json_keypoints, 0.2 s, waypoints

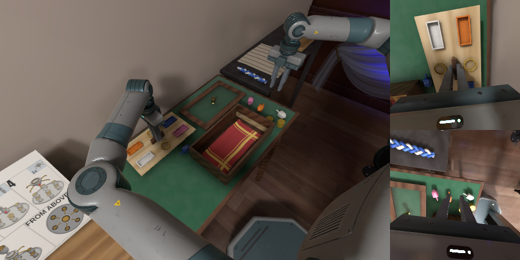R 529 -420 131, 0 0 -100, -100 -9 0, 28. L 733 123 56, 0 0 -100, 100 8 0, 12. Base. Camera 229 284 702, 50 -37 -78, -66 -75 -7
{"right": {"points": [529.1, -420.5, 251.5, 552.8, -418.2, 131.5, 505.2, -422.4, 131.5]}, "left": {"points": [732.8, 122.9, 175.8, 748.9, 124.4, 55.8, 717.3, 121.9, 55.7]}, "base": [0.0, 0.0, 0.000]}

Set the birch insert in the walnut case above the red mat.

{"right": {"points": [528.5, -420.3, 251.4, 552.0, -418.4, 131.4, 504.3, -422.6, 131.5]}, "left": {"points": [680.2, 71.1, 250.3, 691.0, 72.0, 130.4, 671.1, 70.3, 130.2]}, "base": [0.3, 0.2, 0.000]}
